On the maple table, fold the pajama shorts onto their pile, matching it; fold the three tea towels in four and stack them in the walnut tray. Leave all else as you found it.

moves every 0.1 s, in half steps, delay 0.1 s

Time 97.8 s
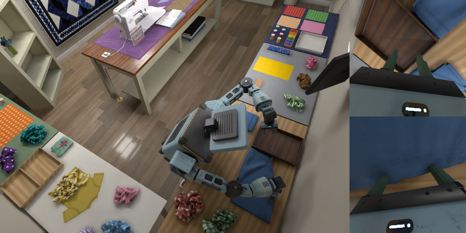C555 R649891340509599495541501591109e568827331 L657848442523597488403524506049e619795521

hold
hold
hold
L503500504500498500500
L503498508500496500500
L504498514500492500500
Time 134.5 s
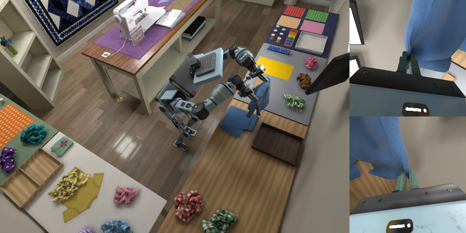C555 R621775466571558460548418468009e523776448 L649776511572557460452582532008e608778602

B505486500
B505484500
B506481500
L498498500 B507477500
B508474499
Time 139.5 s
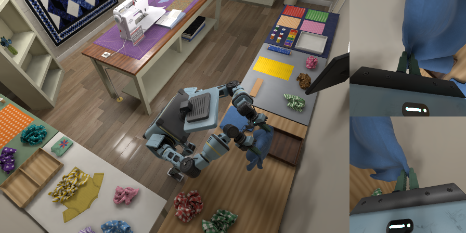C555 R601766365575552458543415470009e502772350 L627777407572556459454583531008e588779499

R500450512494500489500 L488508490499500496500
R500452512494500491500 L489508492
R500454512494500491500 L489506492499500496500
R500456512496500490500 L491506493
R501462508496500490500 L491504493498500498500
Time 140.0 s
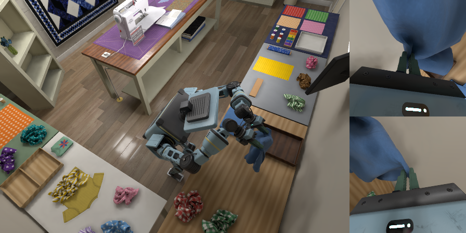C555 R601753368579542456535410475009e502767354 L624780404574554459456584531008e588779498

R501468508497500492500 L493504493
R499476506497500494500 L495502495
R499484504 L496502499
hold
L500500500
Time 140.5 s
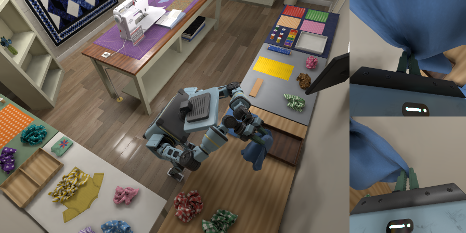C555 R601747370581538455530407477009e502766356 L622780403574553459456585530008e588779497

hold
hold
hold
L500502502500500500504
R500498500 L498502502500500500527
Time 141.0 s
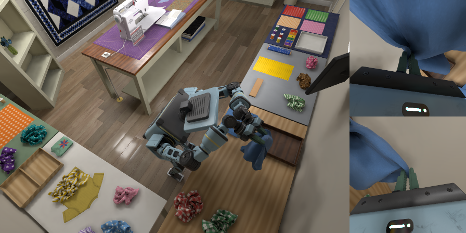C555 R601747370581538455530407477009e502766356 L622780403574553459456585530008e588779497

L498502502
L497504505500500498524
L497504507
L497506507500500500507
R498496502500500498500 L494506513
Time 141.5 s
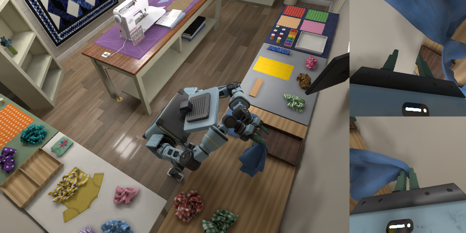C555 R601747370581538455530407477009e502766357 L621781404574552459457585530055e589780499

R501494506 L488506524498500500504
R502488510 L480506540496502499500
R502484514500498498500 L476506554494504499504e508506562
R503480518497498496500e510498513 L472506567492504499500e506508574
R505478519497500496500 L469506574492504499503
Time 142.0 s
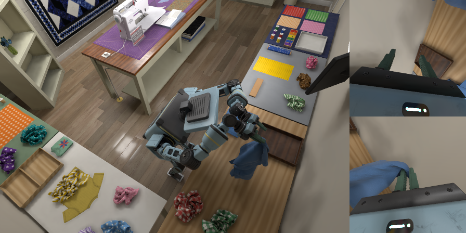C555 R602744372582536455529407478009e503765359 L617783414574550455458586527063e591782512

R505480519499502496500 L468506576492504499500
R503476520499500494500 L466506578489504498500
R503476520e511498518 L466506578489504498500
R505478517497500496500 L467506574492504499503
R504484515 L472504565492504499500
